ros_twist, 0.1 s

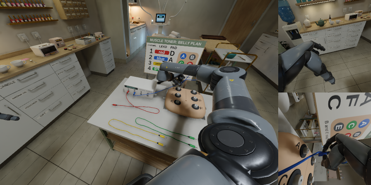R 510 -627 147, -54 -58 -61, 52 -80 30, 0, tips 15 32 108, 24 52 109, 6 45 63, -14 43 56. L 580 365 265, 40 -27 -88, -64 -77 -6, 71, tips 17 13 122, 29 -105 124, 6 -44 75, -13 -40 67. Base. Head -27 42. Camera 125 -37 594, 66 -34 -67, -45 -89 0

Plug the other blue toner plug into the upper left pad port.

right_twist: {linear: {x: 0.003, y: -0.013, z: -0.042}, angular: {x: -0.01, y: 0.03, z: -0.02}}
right_gripper: {position: 0.000}
right_thumb: {thumb_x: 0.000, thumb_y: 0.000, thumb_z: 0.000}
right_index: {index_x: 0.000, index_y: 0.000, index_z: 0.000}
right_middle: {middle_x: 0.000, middle_y: 0.000, middle_z: 0.000}
right_ring: {ring_x: 0.000, ring_y: 0.000, ring_z: 0.000}
left_twist: {linear: {x: 0.004, y: -0.003, z: 0.001}, angular: {x: 0.00, y: 0.00, z: 0.00}}
left_gripper: {position: 0.071}
left_thumb: {thumb_x: 0.000, thumb_y: 0.000, thumb_z: 0.000}
left_index: {index_x: 0.000, index_y: 0.000, index_z: 0.000}
left_middle: {middle_x: 0.000, middle_y: 0.000, middle_z: 0.000}
left_ring: {ring_x: 0.000, ring_y: 0.000, ring_z: 0.000}
cmd_vel: {linear: {x: 0.000, y: 0.000}, angular: {z: -0.01}}
head: {pan: 0.00, tilt: 0.00}
